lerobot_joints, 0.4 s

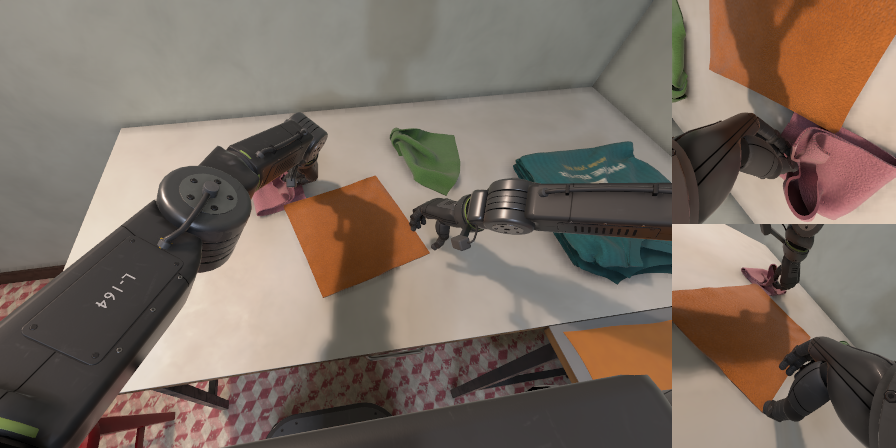R joints 92 72 -125 119 47 -29 48, 446 -249 863, -4 7 -100, 91 42 -1, 44, tips 13 11 105, 18 68 105, 4 68 105, -11 68 102, -23 70 92. L joints 77 -15 -120 20 90 -52 -52, 672 21 840, 39 65 -65, -18 75 64, 0, tips 14 -32 105, 19 -45 105, 4 -43 107, -11 -39 102, -23 -40 92. Torso joints 738. Base. Head -9 54. Camera 126 -13 1398, 57 -9 -81, -15 -99 0
{"right_j1.pos": 92.2, "right_j2.pos": 71.5, "right_j3.pos": -124.7, "right_j4.pos": 119.5, "right_j5.pos": 46.9, "right_j6.pos": -29.2, "right_j7.pos": 48.2, "right_grip.pos": 55, "right_thumb_x.pos": 12.7, "right_thumb_y.pos": 11.1, "right_thumb_z.pos": 104.5, "right_index_x.pos": 17.6, "right_index_y.pos": 68.0, "right_index_z.pos": 105.3, "right_middle_x.pos": 3.5, "right_middle_y.pos": 68.0, "right_middle_z.pos": 105.4, "right_ring_x.pos": -10.6, "right_ring_y.pos": 68.4, "right_ring_z.pos": 101.9, "right_little_x.pos": -22.9, "right_little_y.pos": 69.9, "right_little_z.pos": 91.9, "left_j1.pos": 77.0, "left_j2.pos": -14.6, "left_j3.pos": -120.4, "left_j4.pos": 19.8, "left_j5.pos": 90.0, "left_j6.pos": -52.4, "left_j7.pos": -52.1, "left_grip.pos": 0, "left_thumb_x.pos": 13.9, "left_thumb_y.pos": -32.1, "left_thumb_z.pos": 105.5, "left_index_x.pos": 18.6, "left_index_y.pos": -45.2, "left_index_z.pos": 105.5, "left_middle_x.pos": 3.7, "left_middle_y.pos": -43.0, "left_middle_z.pos": 107.3, "left_ring_x.pos": -10.8, "left_ring_y.pos": -38.6, "left_ring_z.pos": 102.5, "left_little_x.pos": -22.9, "left_little_y.pos": -39.9, "left_little_z.pos": 92.0, "t1.pos": 737.6, "forward.pos": 0.0, "left.pos": 0.0, "turn_left.pos": 0.0, "pan.pos": -8.6, "tilt.pos": 54.3}

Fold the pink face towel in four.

{"right_j1.pos": 92.1, "right_j2.pos": 71.5, "right_j3.pos": -124.7, "right_j4.pos": 119.5, "right_j5.pos": 46.8, "right_j6.pos": -29.2, "right_j7.pos": 48.3, "right_grip.pos": 55, "right_thumb_x.pos": 12.6, "right_thumb_y.pos": 11.2, "right_thumb_z.pos": 104.5, "right_index_x.pos": 17.7, "right_index_y.pos": 68.0, "right_index_z.pos": 105.3, "right_middle_x.pos": 3.6, "right_middle_y.pos": 68.4, "right_middle_z.pos": 105.1, "right_ring_x.pos": -10.6, "right_ring_y.pos": 68.5, "right_ring_z.pos": 101.9, "right_little_x.pos": -22.9, "right_little_y.pos": 69.8, "right_little_z.pos": 91.9, "left_j1.pos": 78.0, "left_j2.pos": -10.2, "left_j3.pos": -115.7, "left_j4.pos": 27.8, "left_j5.pos": 84.0, "left_j6.pos": -50.8, "left_j7.pos": -47.0, "left_grip.pos": 0, "left_thumb_x.pos": 13.1, "left_thumb_y.pos": -34.1, "left_thumb_z.pos": 102.0, "left_index_x.pos": 17.6, "left_index_y.pos": -50.8, "left_index_z.pos": 104.5, "left_middle_x.pos": 3.4, "left_middle_y.pos": -50.1, "left_middle_z.pos": 105.4, "left_ring_x.pos": -11.8, "left_ring_y.pos": -54.2, "left_ring_z.pos": 104.0, "left_little_x.pos": -25.5, "left_little_y.pos": -54.6, "left_little_z.pos": 93.0, "t1.pos": 737.9, "forward.pos": 0.0, "left.pos": 0.0, "turn_left.pos": 0.0, "pan.pos": -8.6, "tilt.pos": 54.3}
